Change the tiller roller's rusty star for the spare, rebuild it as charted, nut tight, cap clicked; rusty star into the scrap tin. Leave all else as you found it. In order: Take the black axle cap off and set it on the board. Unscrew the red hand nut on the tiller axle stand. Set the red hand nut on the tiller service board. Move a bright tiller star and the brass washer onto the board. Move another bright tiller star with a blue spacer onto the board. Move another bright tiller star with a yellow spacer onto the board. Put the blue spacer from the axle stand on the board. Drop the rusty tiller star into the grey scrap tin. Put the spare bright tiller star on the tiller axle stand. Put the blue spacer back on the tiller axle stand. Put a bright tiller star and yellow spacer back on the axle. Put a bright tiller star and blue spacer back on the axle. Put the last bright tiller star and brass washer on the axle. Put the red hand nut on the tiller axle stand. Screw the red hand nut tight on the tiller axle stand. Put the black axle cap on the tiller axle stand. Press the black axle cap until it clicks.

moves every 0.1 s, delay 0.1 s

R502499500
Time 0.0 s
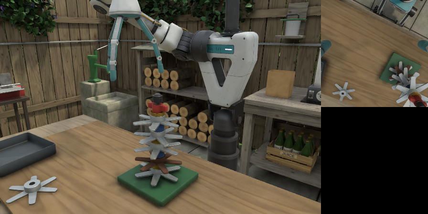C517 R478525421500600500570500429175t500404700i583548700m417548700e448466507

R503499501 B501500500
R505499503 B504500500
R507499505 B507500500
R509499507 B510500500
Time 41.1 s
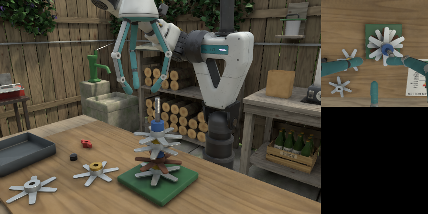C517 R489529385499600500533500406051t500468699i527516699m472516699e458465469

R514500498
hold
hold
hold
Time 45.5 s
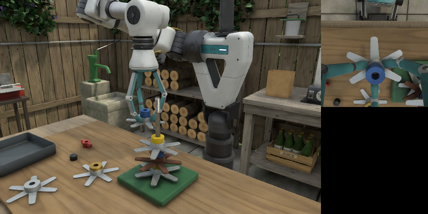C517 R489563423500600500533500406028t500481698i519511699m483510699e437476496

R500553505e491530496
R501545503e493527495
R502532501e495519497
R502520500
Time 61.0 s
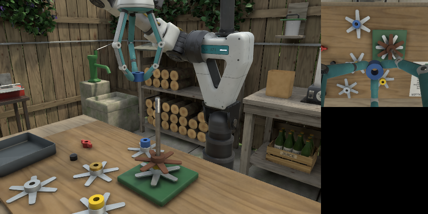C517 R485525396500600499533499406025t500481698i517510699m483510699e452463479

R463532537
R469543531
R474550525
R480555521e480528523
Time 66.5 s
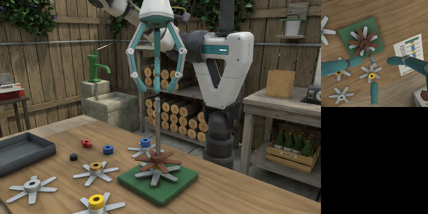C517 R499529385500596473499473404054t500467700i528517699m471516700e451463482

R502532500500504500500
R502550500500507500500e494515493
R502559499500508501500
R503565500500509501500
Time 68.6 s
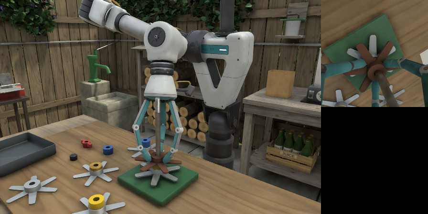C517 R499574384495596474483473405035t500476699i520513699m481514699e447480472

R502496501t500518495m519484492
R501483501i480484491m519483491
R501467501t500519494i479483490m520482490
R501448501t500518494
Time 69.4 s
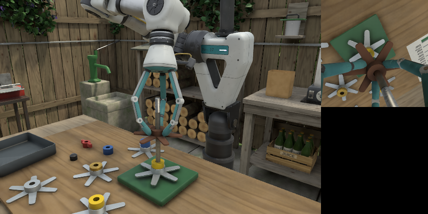C517 R499556384495596473483473405032t500477698i519512698m482513699e449470477

R501431501e511476510
R497439502i481483491e509480510
R490451504e504486512
R475469507e494496517
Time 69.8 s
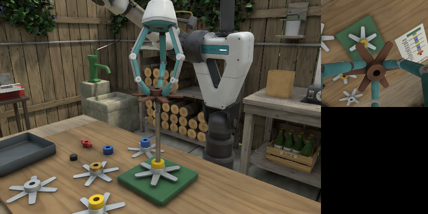C517 R499529385495596474483473405032t500476698i518512698m482512699e453460481

R460486510e484507522
R447500513i482483491m518482491e477514528
R440507516
R439512517
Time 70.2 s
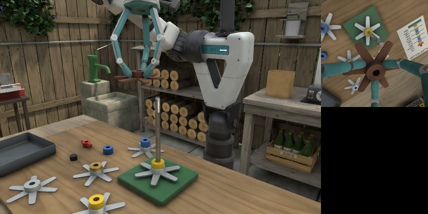C517 R489522387495596474483473405032t500476698i518512698m482512698e449461489

R439516517
R440520517e478524530
R442524517e481523529
R444527517i483482492m518481492e483523528
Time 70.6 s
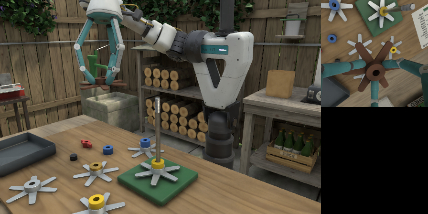C517 R466527393496596474483473405032t500475698i518511698m482511698e440469500

R446530517
R446532517
R446532517
R446532518i483483492m516482492
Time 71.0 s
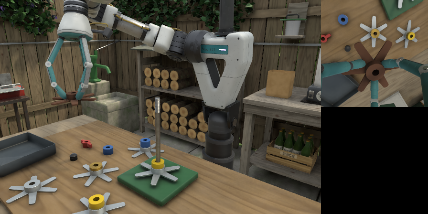C517 R442539400495596474483473405032t500475698i519510698m482510699e434478510

R446532517e491523520
R446532517e493521519
R447532517e494520516
R446531517
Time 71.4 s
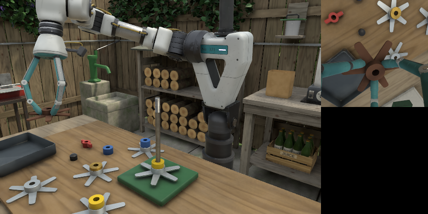C517 R422551406496596474483473405032t500475698i518510698m482510699e430487517

R446531517
R447531517i484482492
R449531516
R460531513t500520495i485482492m515481492e497516501
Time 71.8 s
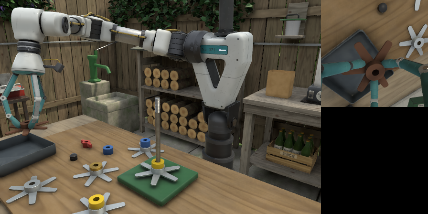C517 R402564412496596474483473405032t500474698i519510698m482510699e428494521

R474528509
R488518505
R496507502
hold
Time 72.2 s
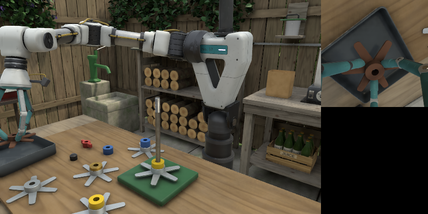C517 R390574416495596474483473405032t500474698i519509698m482509699e427499521

hold
hold
Ri486483492m514481492
hold
R503497500
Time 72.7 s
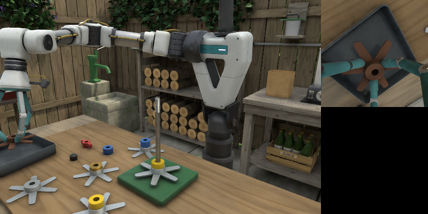C517 R389575416495596474483473405032t500473698i518509698m482509699e427499521

hold
Rt500522494i487483493m513482492
hold
hold
R501507500
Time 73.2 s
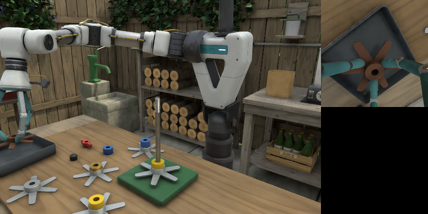C517 R390575416495596474483473405032t500473699i518509698m482509698e427499521

R501517500i488482493m512481492
R502524500
R502522500
R502517501
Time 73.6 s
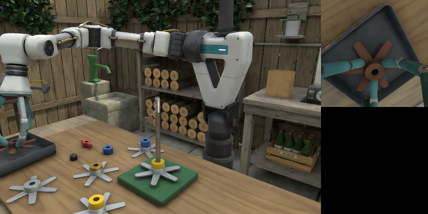C517 R390579416495596474483473405032t500473699i519509698m482509698e427502521

R501511501
R501506501
hold
hold
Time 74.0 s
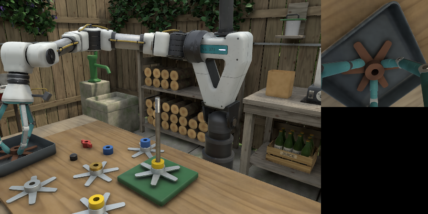C517 R390585416495596474483473405032t500473698i519509698m482509698e427504521

R502503500t500516496i490488495m510488495
Rt500505499i497495499m503495499
R502504500t500499500i501500500m499500500
Rt500498501i501500500m499500500
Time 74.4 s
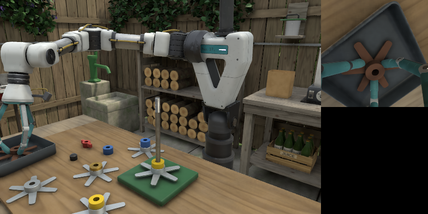C517 R390585416495596474483473405032t500474698i519510698m482510698e427504521

R502503500t500497500i501500499m498500499
R502500500t500496501i501500500
R503490498e501493500
R506478495t500495501e501490497
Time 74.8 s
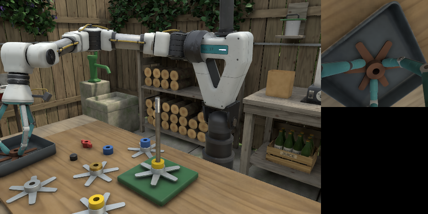C517 R390585416495596474483474405036t500474697i521511698m479511698e427504521

R513470487500499500500e502487492
R521471477500498500500t500501500i503502500m496503501
R529482466500498500500t500502501i503503501
R534491458500498500500i503503501m496503501
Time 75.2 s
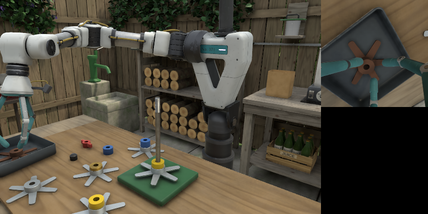C517 R393577412495596474484473405041t500469698i522511699m478511698e427500518

R538497454500497500500t500500501e504498461
R539498453500497500500i501501500m499501500e506498459
R539499453500497500500i501501500e508498459
R539498453499497500500m500501500e509500459
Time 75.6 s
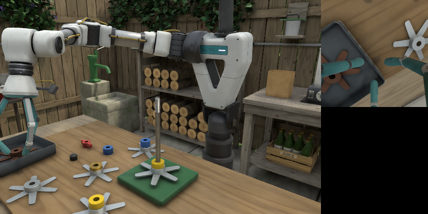C517 R406576397496597474487474404046t500470700i525514700m474514699e429498505

R538499456e510501460
R534500460500498500500e511502464
R525504469e510503471
R518508480
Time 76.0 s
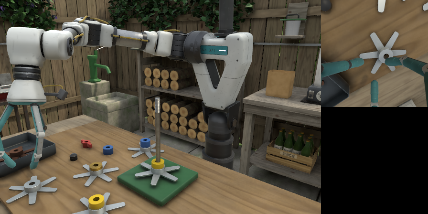C517 R417576382497596474489474404046t500470700i526515699m474515699e433498491

R509508491499499500500
hold
hold
hold
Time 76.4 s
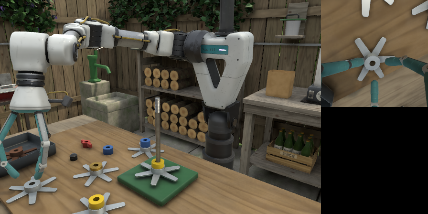C517 R423578375498596474490474404046t500470700i526515699m474515699e434499486

hold
hold
R501499500
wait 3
R501507501
R501514502500499501500
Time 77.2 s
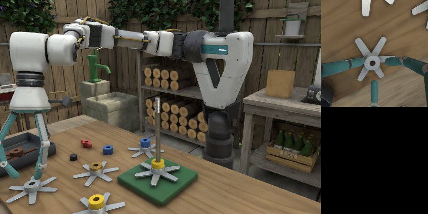C517 R423578375498596473491473404046t500470700i526515699m474515699e434499486

R500520502
R501519501
R501512501500500500500
hold
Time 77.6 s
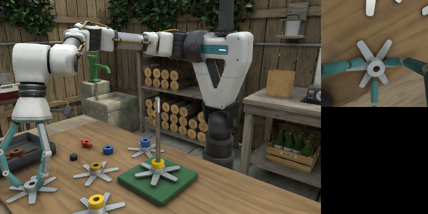C517 R423585375497596473492473404046t500471700i526515699m474515699e434502486

Rt500499500
R501501500
hold
R501501500t500501500i497499500m502499500
R501503500t500504500i496498500m504498500
R501504500i496498500
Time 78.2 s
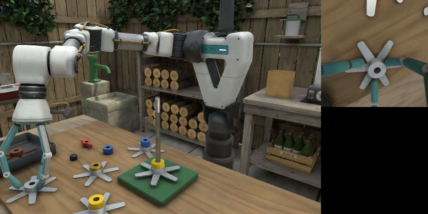C517 R422586376498596473491473404043t500472699i524514699m475514699e434503486

Rt500503501i500499500m504498500
R501504499t500503501m503498501
Rt500503501m503498501
Rt500502500i495497499m503498499
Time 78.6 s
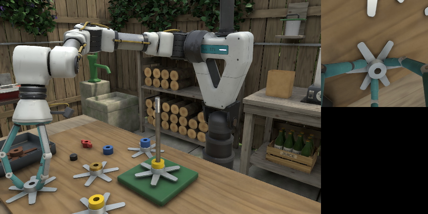C517 R422586376497596474491473404036t500477699i524513700m480512700e434503486

R502503499t500509497i484491495m514492494
Rt500516494i474486491m524486490
R502502500t500518494i472484489m527485489
R502499500
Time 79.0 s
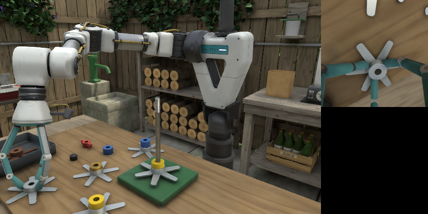C517 R422587375498596473491473404031t500481697i521512699m481510699e434504486

R502487500
R503472501e501486502
R510454501t500510497i481490494m517491494e502476504
R520444502500501500500t500513496i478489492m519490493e504470505
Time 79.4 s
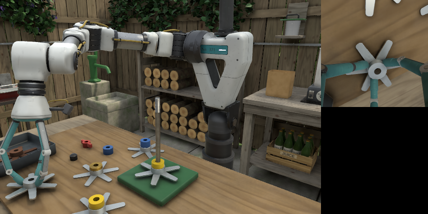C517 R423582376498596474491473404030t500480698i522511699m482509699e434502486

R532443503t500515495i475487491m522489491
R540447504500502500500t500518494i472486489m525487490
R545451505
R545452505500502500500
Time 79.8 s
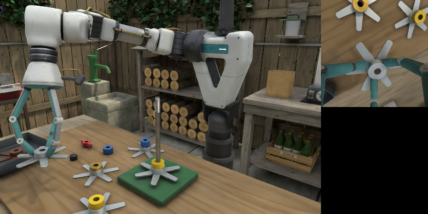C517 R432564376497596473490473404030t500480698i522511699m482509699e435491488

R546452504500502500500e509473499
R546452504e511471498
R547453505500502500500
R548453505
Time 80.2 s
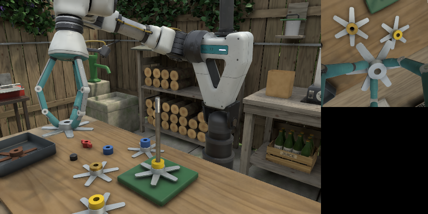C517 R447548378496596473488473404030t500480698i521511699m482509699e438481488

R550458506500502500500
R554465506501502500500e515476494
R559475507e516477492
R562482508500502500500e515480492
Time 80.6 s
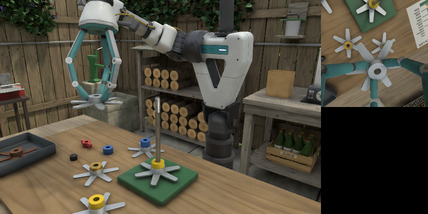C517 R465533380496596473486473405030t500480698i521511699m482509699e443471487

R564491509e514484490
R562498509e514486490
R556502508500501499500
R547502507
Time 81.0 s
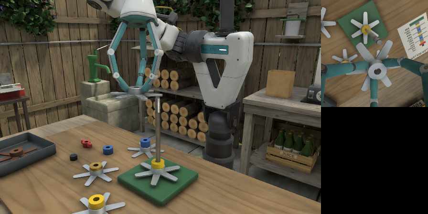C517 R487529383495596473484473405030t500480698i521511699m482509699e449464483

R529500505
R514499502
hold
hold
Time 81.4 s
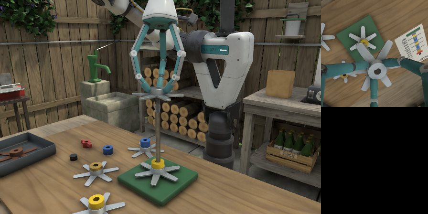C517 R499530385495596473483473405030t500480698i521511699m482509699e452462480

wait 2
R502500501
R502501502i473485490m526488490
R502503502
R502504501
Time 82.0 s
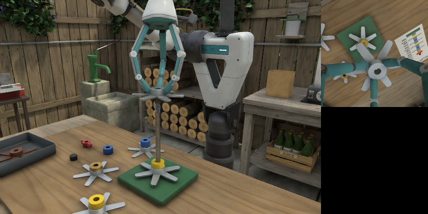C517 R499530385495596473483473405030t500480698i521511699m482509699e452462480

R502505500
R502506500
R502506500
R502506500
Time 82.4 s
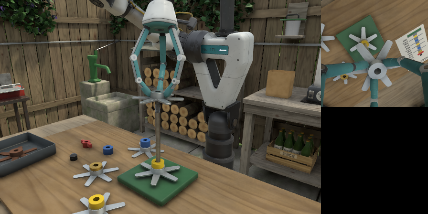C517 R499532385495596473483473405030t500480698i522511699m482510699e452463480

R502505500
R502505500
R502505500
R502505500
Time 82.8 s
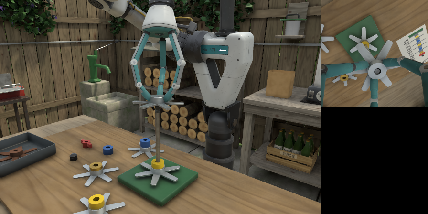C517 R499535385495596473483473405030t500481698i522511699m482510699e451464480

R502505500
R502505501
R502506501
R502506500e499501500
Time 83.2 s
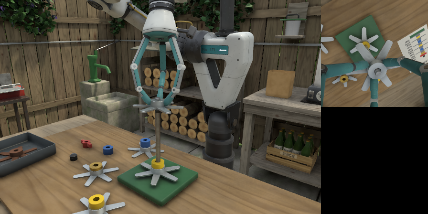C517 R499537385495596473483473405030t500481698i522511699m482510699e451465479

R502506500
R502505500
R502505500
R502504500
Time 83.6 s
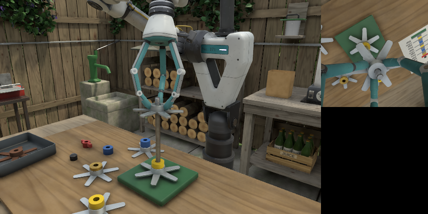C517 R499540385495596473483473405030t500481698i522511699m482510699e451465479

hold
R501498500
hold
hold
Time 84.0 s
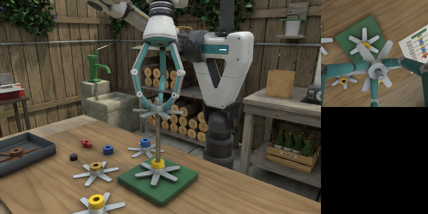C517 R499540385495596473483473405030t500481697i522512699m482510698e450465479

R502499500
Ri472486489m525487490
hold
hold
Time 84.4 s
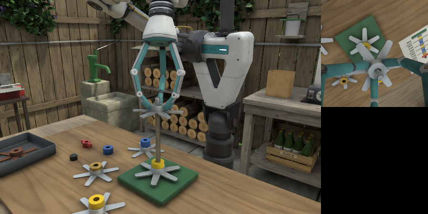C517 R499540385495596473483473405030t500481697i522511699m482510699e450465479

R502501499
R502502499
hold
R502502500
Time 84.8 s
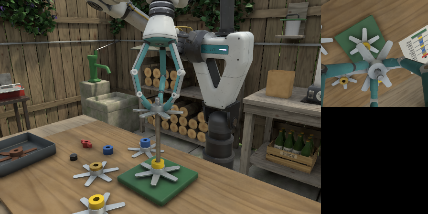C517 R499540385495596473483473405030t500481697i521512699m482509698e450465479

hold
R501503500
hold
hold
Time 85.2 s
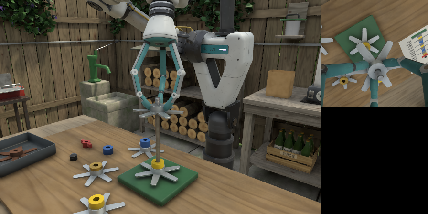C517 R499540385495596473483473405030t500481697i521512699m482510698e450465479

R501503499
hold
hold
R502504500
Rm526489490
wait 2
R502502499
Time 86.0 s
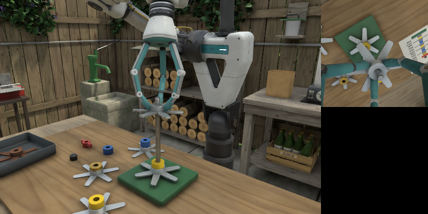C517 R499540385495596473483473405030t500481697i521512699m482510698e450466479

R502501498
R502501499
R503502500
R502502500
R502502501
R501502500
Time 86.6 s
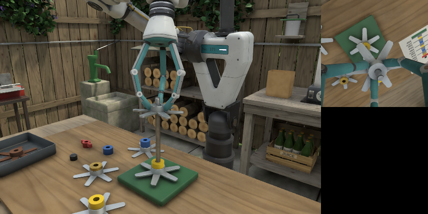C517 R499540385495596473483473405030t500481697i521512699m482510698e450466479

R500503500
R500503499
R501503499
hold
hold
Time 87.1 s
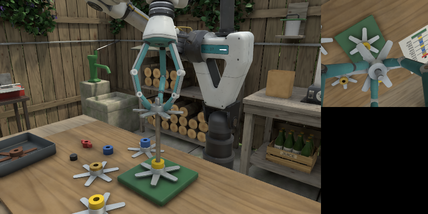C517 R499540385495596473483473405030t500481697i522512699m482510698e450466479

R502504499
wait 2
R502500499
R501498499
R501497500
R501496500
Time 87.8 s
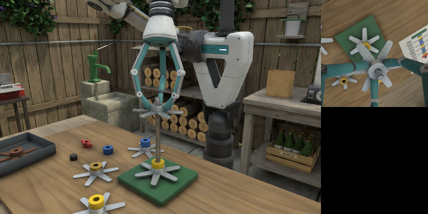C517 R499540385495596473483473405030t500481697i522512699m482510698e450466479

hold
hold
hold
hold
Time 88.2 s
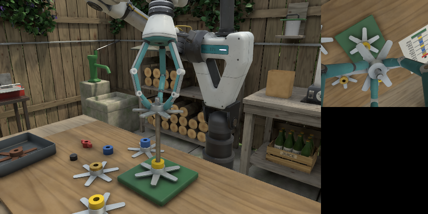C517 R499540385495596473483473405030t500481697i522511699m482510698e450466479

hold
R501499501
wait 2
R501499501
R502501501
R502504501
